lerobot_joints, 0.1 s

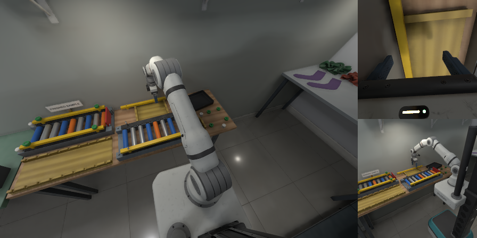R joints -9 56 66 0 58 97, 736 111 94, 0 0 -100, -100 -4 0, 103. Torso joints 522. Base. Camera -5 129 740, 59 -17 -79, -28 -96 0
{"j1.pos": -9.3, "j2.pos": 55.5, "j3.pos": 66.4, "j4.pos": 0.0, "j5.pos": 58.0, "j6.pos": 96.9, "grip.pos": 93, "t1.pos": 522.1, "forward.pos": 0.0, "left.pos": 0.0, "turn_left.pos": 0.0}

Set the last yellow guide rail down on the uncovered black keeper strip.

{"j1.pos": -12.1, "j2.pos": 58.1, "j3.pos": 65.2, "j4.pos": 0.0, "j5.pos": 56.5, "j6.pos": 99.7, "grip.pos": 93, "t1.pos": 522.1, "forward.pos": 0.1, "left.pos": 0.0, "turn_left.pos": 0.0}
